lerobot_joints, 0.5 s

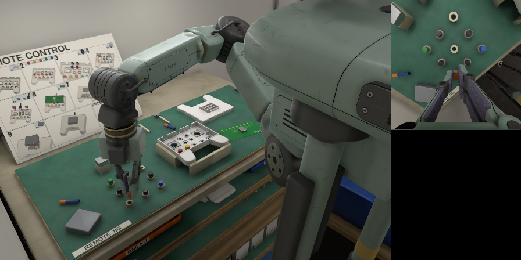R joints 18 111 -78 127 -66 86 148, 456 278 63, 1 0 -100, -61 -79 0, 11. Torso joints 582. Base. Camera -83 432 551, 72 -44 -53, -53 -85 -1
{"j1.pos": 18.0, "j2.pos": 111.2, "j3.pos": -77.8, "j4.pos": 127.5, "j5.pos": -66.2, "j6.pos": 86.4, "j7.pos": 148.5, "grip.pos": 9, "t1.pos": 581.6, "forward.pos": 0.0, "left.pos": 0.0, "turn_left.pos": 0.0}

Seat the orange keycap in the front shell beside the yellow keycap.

{"j1.pos": 39.3, "j2.pos": 110.5, "j3.pos": -69.7, "j4.pos": 132.0, "j5.pos": -61.6, "j6.pos": 90.7, "j7.pos": 153.0, "grip.pos": 7, "t1.pos": 582.0, "forward.pos": 0.0, "left.pos": 0.0, "turn_left.pos": 0.0}
